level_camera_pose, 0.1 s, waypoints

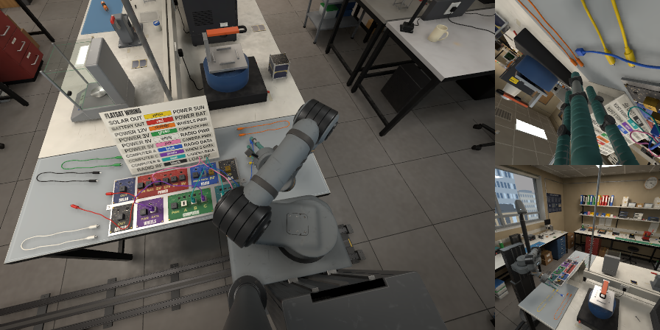R 26 745 501, -31 48 82, 15 87 -46, 33. Base. Camera 1705, 0 89 47, 100 0 0
R507686375469548582515587454033 B500500500

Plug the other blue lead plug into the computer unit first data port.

R508698377480546586509589455033
